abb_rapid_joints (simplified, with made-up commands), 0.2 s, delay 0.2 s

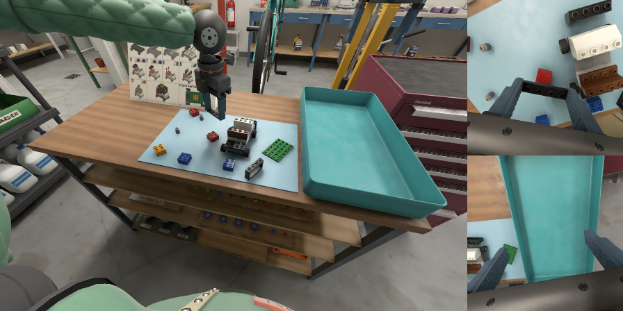R joints 120 52 -96 100 -69 104 -130, 736 -304 297, 0 0 -100, 0 -100 0, 110. L joints 120 43 -110 122 108 -80 31, 621 124 112, -1 1 -100, -67 -74 0, 63. Torso joints 506. Camera 141 8 416, 69 8 -72, 11 -99 0
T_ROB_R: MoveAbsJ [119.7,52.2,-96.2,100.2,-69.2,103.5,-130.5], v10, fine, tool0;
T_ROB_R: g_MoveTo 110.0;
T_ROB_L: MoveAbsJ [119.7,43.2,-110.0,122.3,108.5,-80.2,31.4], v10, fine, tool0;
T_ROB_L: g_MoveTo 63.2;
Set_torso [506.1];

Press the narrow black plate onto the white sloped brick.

T_ROB_R: MoveAbsJ [119.7,52.2,-96.2,100.2,-69.2,103.5,-130.4], v10, fine, tool0;
T_ROB_L: MoveAbsJ [120.6,33.6,-111.6,118.8,110.6,-75.1,62.3], v300, fine, tool0;
T_ROB_L: g_MoveTo 53.2;
